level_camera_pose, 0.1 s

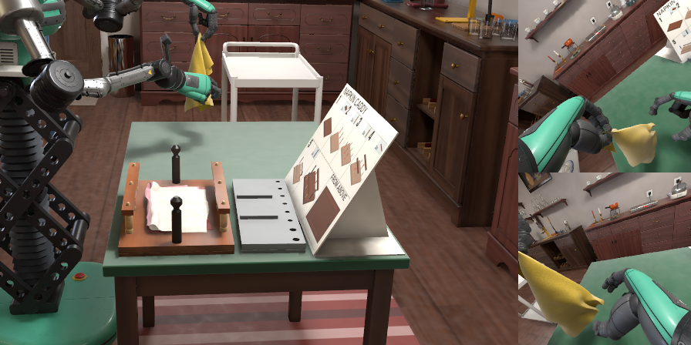R -158 484 1991, -1 56 83, 100 0 2, 60, tips 10 10 124, 21 86 126, 4 86 125, -10 38 59, -21 37 55. L -158 343 2102, 1 100 -4, -100 0 -3, 0, tips 12 -35 125, 21 -47 121, 4 -49 120, -10 -38 58, -21 -37 55. Base. Camera 1406, 1 34 94, 100 -3 0
R461621748499556583600500502060t500500500i500500500m500500500r500500500l500500500 L461586776501600496400500497000t500500500i500500500m500500500r500500500l500500500 B500500500

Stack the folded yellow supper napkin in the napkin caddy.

R461622749500554584600500500060l501500500 Lt500497499i500502499m500501500r500500501l501500500
